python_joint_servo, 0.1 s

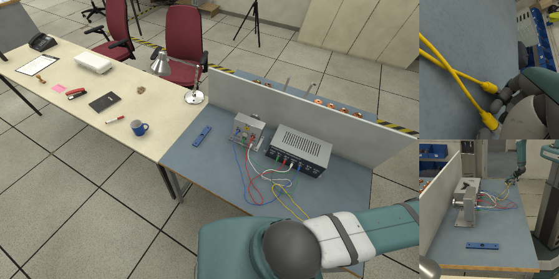R joints 81 84 108 -54 -32, 124 -429 -3, -29 -21 -93, 57 -82 0, 13, tips 17 27 106, 17 66 107, 7 44 74. Torso joints 867. Base. Camera 13 172 1010, 59 -1 -81, -1 -100 0
arm.servo_j([1.409, 1.459, 1.889, -0.938, -0.563])
arm.gripper.move(0.013)
arm.move_thumb(0.017, 0.027, 0.106)
arm.move_index(0.017, 0.066, 0.107)
arm.move_middle(0.007, 0.044, 0.074)
torso.move(0.867)
base.move(0.000, 0.000, 0.000)

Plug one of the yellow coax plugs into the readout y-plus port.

arm.servo_j([1.408, 1.461, 1.887, -0.937, -0.563])
arm.gripper.move(0.010)
arm.move_thumb(0.018, 0.030, 0.105)
arm.move_index(0.018, 0.063, 0.107)
arm.move_middle(0.007, 0.044, 0.073)
